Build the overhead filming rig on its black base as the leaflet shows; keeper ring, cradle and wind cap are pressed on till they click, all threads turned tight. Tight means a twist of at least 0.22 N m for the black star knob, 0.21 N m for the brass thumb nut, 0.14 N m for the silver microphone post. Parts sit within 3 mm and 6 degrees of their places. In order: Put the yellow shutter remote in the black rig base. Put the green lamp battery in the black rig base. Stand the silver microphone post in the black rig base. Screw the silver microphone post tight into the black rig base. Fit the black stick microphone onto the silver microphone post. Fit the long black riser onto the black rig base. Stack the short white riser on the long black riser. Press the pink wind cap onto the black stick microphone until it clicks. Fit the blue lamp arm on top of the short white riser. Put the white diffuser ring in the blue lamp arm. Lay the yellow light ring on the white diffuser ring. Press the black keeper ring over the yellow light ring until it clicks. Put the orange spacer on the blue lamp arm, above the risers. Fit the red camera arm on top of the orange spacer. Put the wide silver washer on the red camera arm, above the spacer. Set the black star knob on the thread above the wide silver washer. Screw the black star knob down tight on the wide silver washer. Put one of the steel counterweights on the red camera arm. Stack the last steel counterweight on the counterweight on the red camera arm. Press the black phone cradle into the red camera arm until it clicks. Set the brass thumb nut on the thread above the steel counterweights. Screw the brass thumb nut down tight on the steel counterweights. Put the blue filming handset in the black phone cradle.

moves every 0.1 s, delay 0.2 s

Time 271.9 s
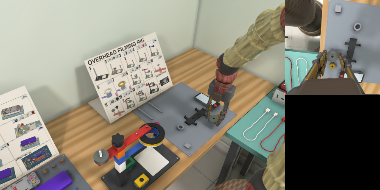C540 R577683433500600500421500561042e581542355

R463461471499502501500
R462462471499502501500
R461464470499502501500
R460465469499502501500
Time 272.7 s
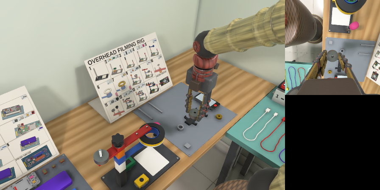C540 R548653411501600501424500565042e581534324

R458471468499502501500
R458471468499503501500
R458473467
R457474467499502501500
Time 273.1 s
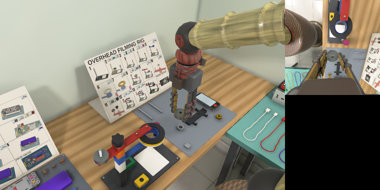C540 R531642398501600501426500568042e586533317

R457475467499502501500
R456476467498503501500
R456477467498503502500
R456479466
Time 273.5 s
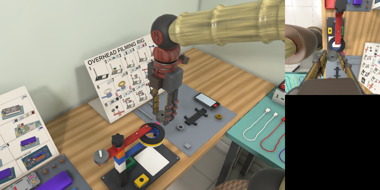C540 R514632385501600501429500570042e588532317

R456481466499502501500
R455483465499502501500
R454486465499502501500
R454491465
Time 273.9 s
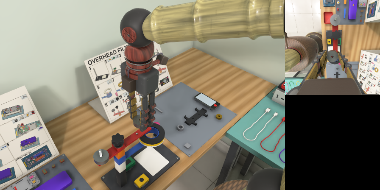C540 R498625373501600501431500572042e585532321

R456496466499501501500
R464506472
R475514480
R488518490
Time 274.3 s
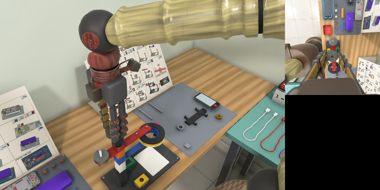C540 R478621358501600501432500574042e575532325

R496516496
R501510500
hold
hold
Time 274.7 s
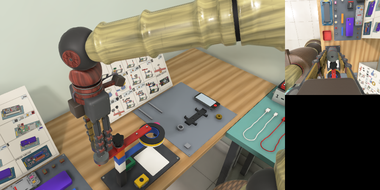C540 R470627353500600500433500574042e569532326

hold
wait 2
R502498500
R503498501
hold
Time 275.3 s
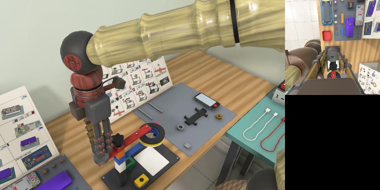C540 R470629353500600500433500574042e569533326

hold
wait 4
R501499499
R500501499
R499503499
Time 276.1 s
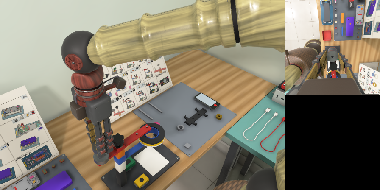C540 R471629353500600500433500574042e569533326

R500504500
R501504500
R502504500
R502504500
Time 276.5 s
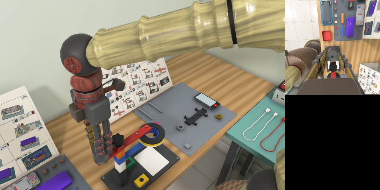C540 R470630353500600500433500574042e568533326

R502504500
R501504500
R501504500
R501504500
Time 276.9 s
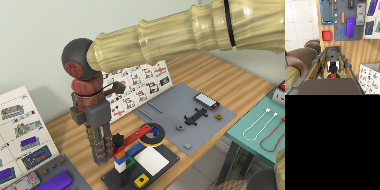C540 R470633353500600500433500574042e568533326

R502504500
R502504500
R502504500
R501502500
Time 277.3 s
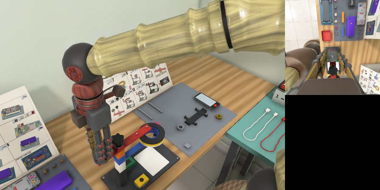C540 R470635353500600500433500574042e567533327

hold
hold
R501500500500500500513
hold
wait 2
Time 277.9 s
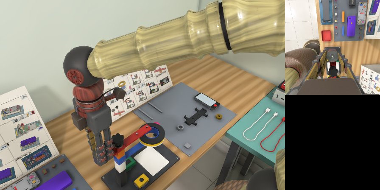C540 R470637353500600500433500574042e566533327

hold
hold
hold
hold
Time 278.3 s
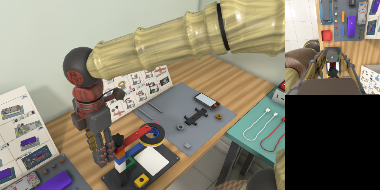C540 R470637353500600500433500574055e566534327

R502487500
R503477501
R511471505500502500500
R522475511500505500500
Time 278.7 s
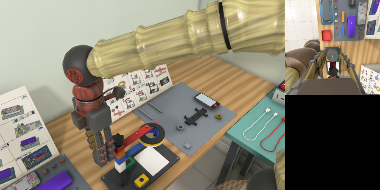C540 R470635353500600500433500574055e567533327

R536482521500512500500
R545489528500519500500
R548497532500526500500
R546502532500531499500
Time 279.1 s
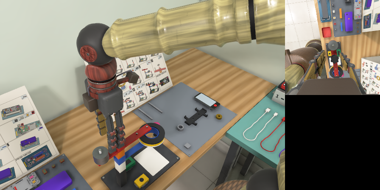C540 R477627357500600500438500579055e575532325

R543506532500535499500
R540508531501536499500
R539510531501537499500
R538511531501537499500
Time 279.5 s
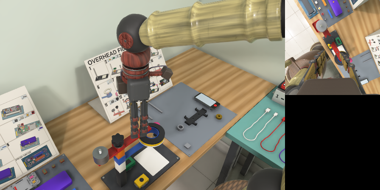C540 R495627370499600499474501597055e585532321

R537513532500538499500
R536513532501538499500
R536515533501538499500
R535515533501537499500
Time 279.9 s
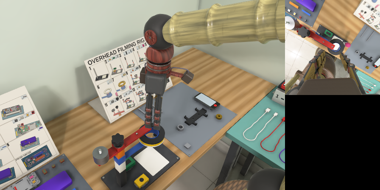C540 R512632384499600499531501595055e588532318

R534517533500537499500
R533518534501537499500
R533519534501538499500
R532519534501538499500
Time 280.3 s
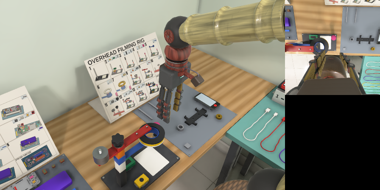C540 R525639397499600499574502567055e585533318

R531520534500537499500
R530521535500537499500
R529523535501537499500
R528523534501537499500
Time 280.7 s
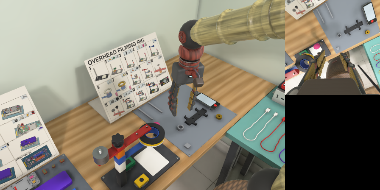C540 R536646408499600499596501528055e581533325

R527524534501537499500
R526525534501537499500
R526528536501536499500
R526530536501533499500
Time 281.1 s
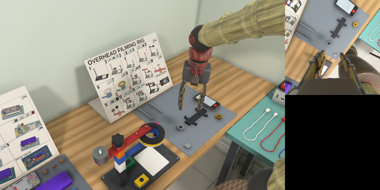C540 R548657424499600499596501472055e577535336

R525534538501529499500
R524537537501524499500
R520540532501516499500
R514538525501508499500
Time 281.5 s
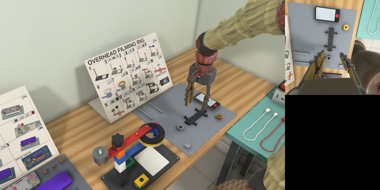C540 R558669439499600499575500434055e576539352

R507531514
R503522505
R500511500502500500500
hold
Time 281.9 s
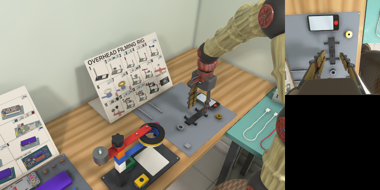C540 R563684448500600498567499426055e575546368

R500499499
hold
hold
hold
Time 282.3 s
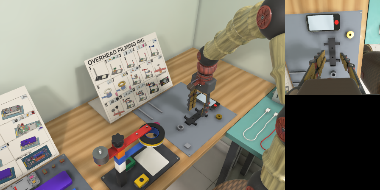C540 R563686447500600500567500426055e575547369

hold
hold
R499499498
hold
R499498498
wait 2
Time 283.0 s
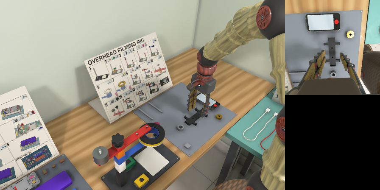C540 R563686447500600500567500426055e575547369

hold
R500507499500500500488
R500516499
R500519499
R499514500
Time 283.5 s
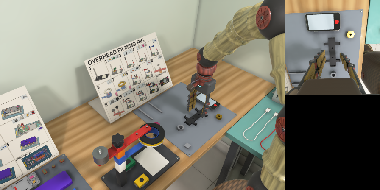C540 R563688447500600500567500426055e575547370

R500507499
hold
hold
hold
